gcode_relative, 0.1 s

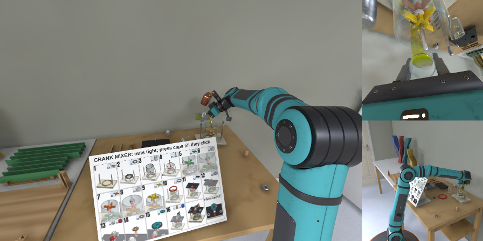R 825 175 945, 29 65 -70, -91 41 0, 51. Base. Camera -66 252 1393, 88 6 -47, 7 -100 -1

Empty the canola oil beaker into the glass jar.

G91 G1 X-0.2 Y-0.7 Z1.4 A2.4 B-1.0 C0.0 S41.2
